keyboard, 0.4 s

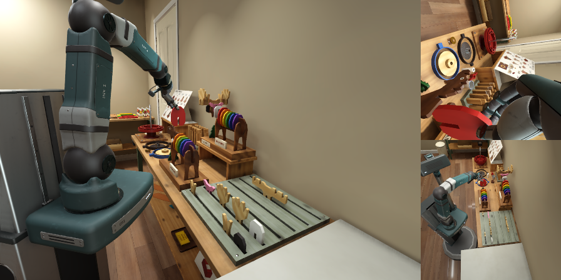R -172 114 1041, 53 80 28, -45 -1 89, 4, tips 15 36 124, 25 55 126, 7 56 125. Base. Camera 1254, 1 26 97, 100 -3 0

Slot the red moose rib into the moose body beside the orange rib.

> d3 f30 s2 i1 e1 x4
